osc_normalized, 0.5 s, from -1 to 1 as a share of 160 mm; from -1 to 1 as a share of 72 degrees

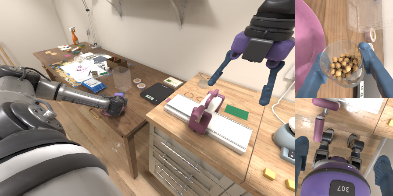R 440 68 1131, 0 0 -100, 0 -100 0, 100. L 442 580 821, 61 63 -48, 43 25 87, 44. Camera 103 58 1309, 57 52 -63, 67 -74 0

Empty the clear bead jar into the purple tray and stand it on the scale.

[0.000, 0.000, 0.000, 0.000, 0.000, 0.000, -1.00, -0.024, 0.046, 0.003, -0.099, -0.174, 0.099, 0.31]
